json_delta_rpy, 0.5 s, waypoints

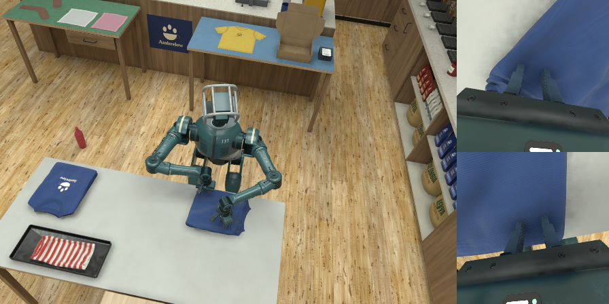R 331 -3 832, -1 1 -100, -1 -100 -1, 31. L 510 140 835, 1 0 -100, -81 -58 0, 31. Base. Camera 1532 227 2618, -66 -7 -75, -18 98 7

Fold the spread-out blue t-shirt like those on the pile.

{"right": {"position": {"x": 0.0, "y": 0.4, "z": -13.3}, "rotation": {"roll": 0.4, "pitch": -0.5, "yaw": 0.0}, "grip": 0.25}, "left": {"position": {"x": 0.4, "y": 2.4, "z": -8.8}, "rotation": {"roll": -0.1, "pitch": -0.1, "yaw": 0.4}, "grip": 0.27}}
